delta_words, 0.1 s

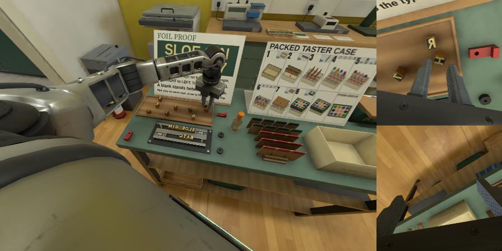R 418 197 -43, 0 100 0, -85 0 52, 110. L 87 399 435, 0 100 0, 80 0 -60, 25. Base. Head 31 52. Camera 453, 0 79 62, 100 0 0

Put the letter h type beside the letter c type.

R right 0 L down 3 tipaway 0 B500500500 E500500
